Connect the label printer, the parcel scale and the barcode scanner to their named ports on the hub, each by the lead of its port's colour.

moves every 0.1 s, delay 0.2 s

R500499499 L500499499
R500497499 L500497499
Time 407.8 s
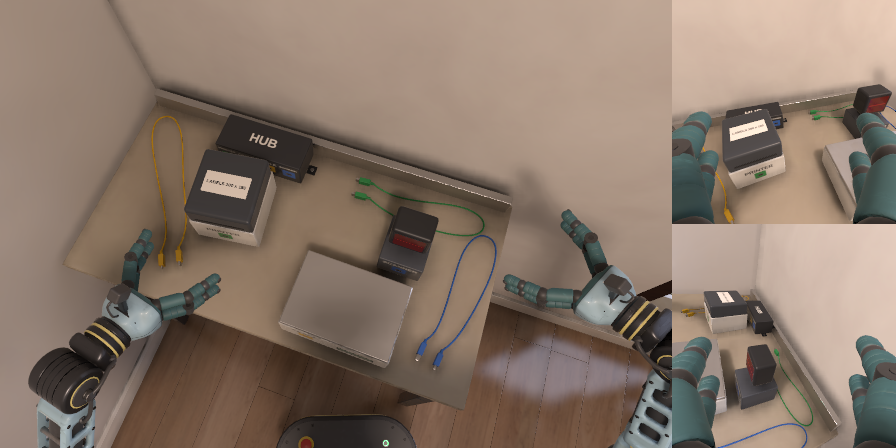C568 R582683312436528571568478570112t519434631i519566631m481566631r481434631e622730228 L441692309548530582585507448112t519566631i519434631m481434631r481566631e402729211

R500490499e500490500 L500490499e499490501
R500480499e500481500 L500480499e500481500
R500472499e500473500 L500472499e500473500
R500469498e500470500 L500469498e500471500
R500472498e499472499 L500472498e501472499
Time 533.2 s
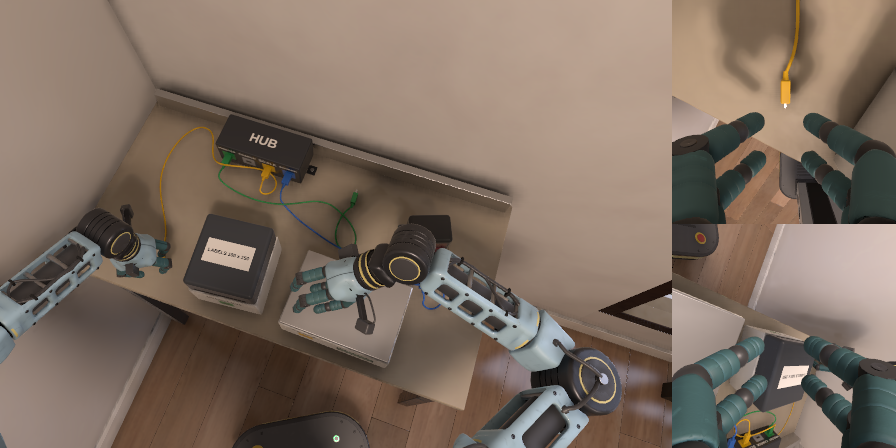C568 R492712301430571487430429487031t519477631i519524631m481523631r481477631e591691264 L405756329499600506598500520028t518522631i519478631m481478631r481522631e377675260

L500527501t500501501i500498501m500498501r500501501e511512506
L500521499r500503501e508511504
L500517499
L500515499
L500511499
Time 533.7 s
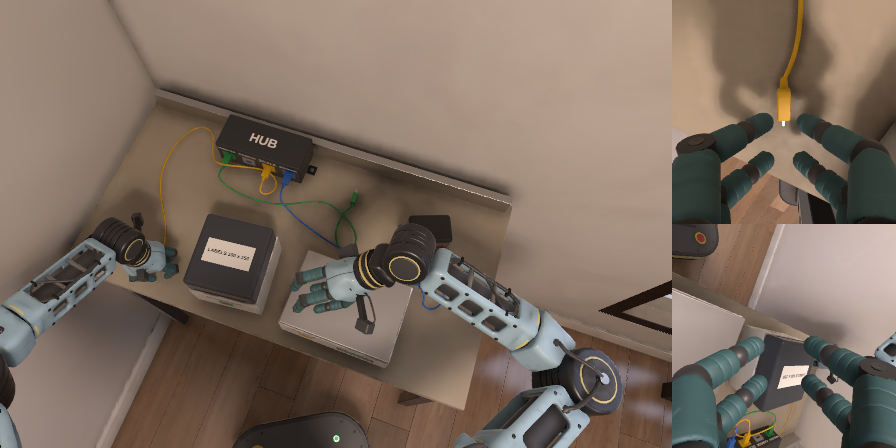C568 R492712301430571487430429487031t519477631i519524631m481523631r481477631e591690264 L406768330499600506598500520022t518519631i519481630m481481630r481518631e381680262

hold
hold
Lt500495500i500504500m500504500r500496500
hold
Lt500495500i500504500
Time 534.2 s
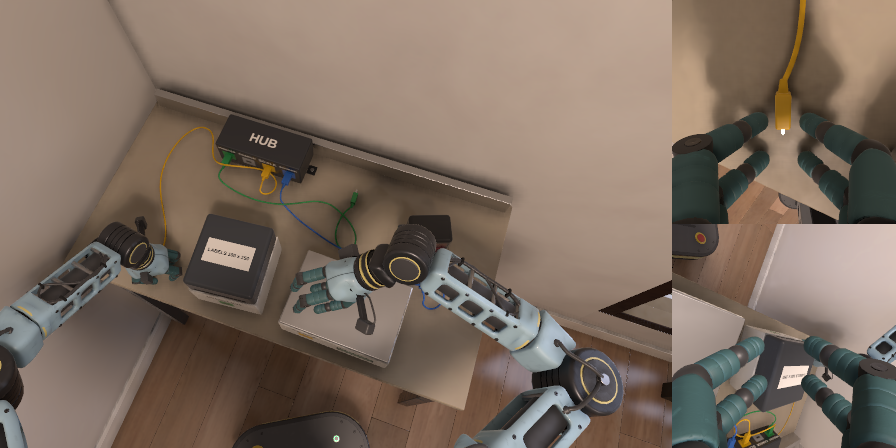C568 R492712301430571487430429487031t519477631i519524631m481523631r481477631e591690264 L406771330499600507598500520023t518519631i519480631m481480631r481520631e382682262

Lt500495500i500504500m500504500r500496500
Lt500495500i500504500m500504500r500496500
Lt500495500i500504500m500504500r500496500
Lt500495500i500504500m500504500r500496500
Lt500500499i500499500m500504500r500496500
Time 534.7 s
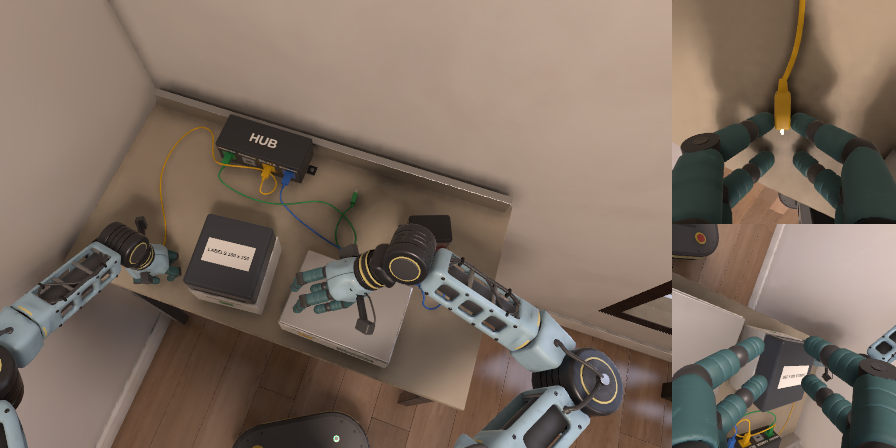C568 R492712301430571487430429487031t519477631i519524631m481523631r481477631e591690264 L406771330499600506598500520010t518511631i519485631m481485631r481515631e382682262

Lt500501499m500504500r500496500
Lt500497499i500502499m500500501r500501500
Lt500488496i500516494m500512495r500488495
Lt500481491i500528486m500523487r500477487
Lt500477487i500535479m500529481r500471481
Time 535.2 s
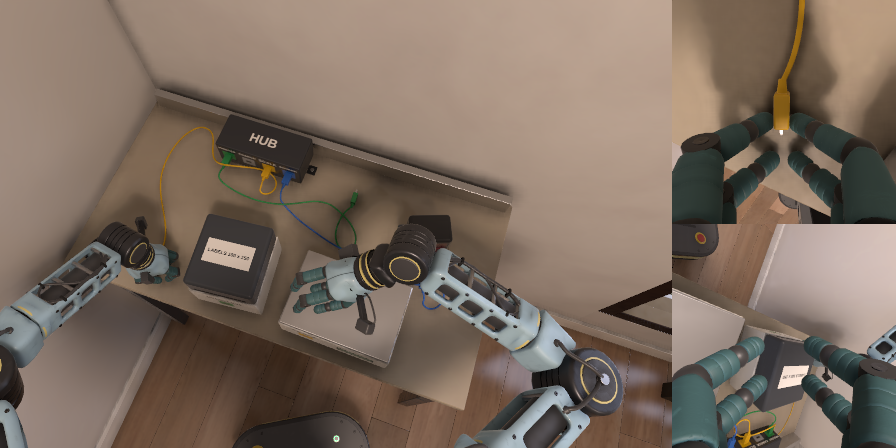C568 R492712301430571487430429487031t519477631i519524631m481523631r481477631e591691264 L406771330499600506598500520008t518509631i519485631m481490630r481510630e382682262

Lm500524484r500476484
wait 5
L500500499
hold
hold
L500480498
L499461494501502500500
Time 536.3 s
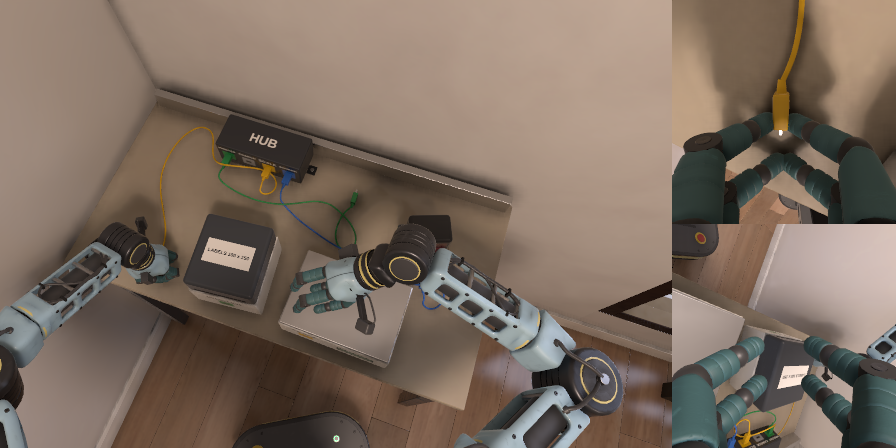C568 R492712301430571487430429487031t519477631i519524631m481523631r481477631e591690264 L406772330499600507598500520005t518508630i519487631m481495628r481505628e382682262

L495453485504511499500
L492461473507521498500
L490472462510530497500e456479459
L489478456511535498500e457486452
L490482453512538500500e460488448
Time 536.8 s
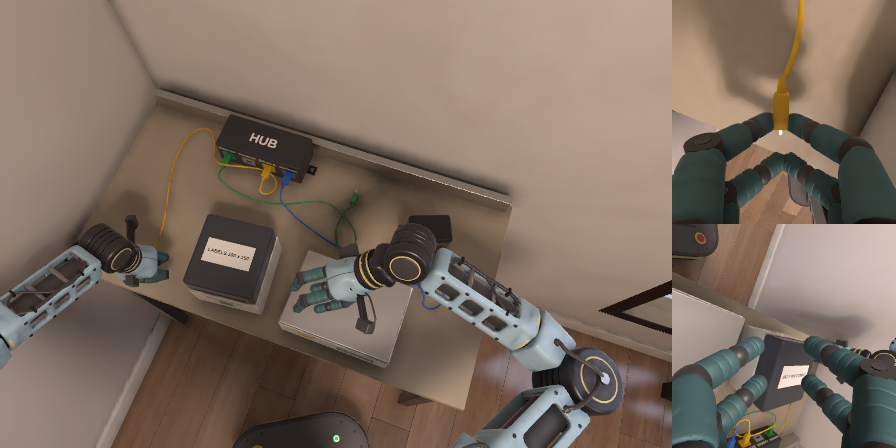C568 R492712301430571487431429487031t519477631i519524631m481523631r481477631e591690264 L404757323502599514600498501005t518508630i519487631m481495628r481505628e370674253

L490482454512539504500
L492483456511539508500
L494482459511539511500
L498483463509539513500
L502483468508539514500
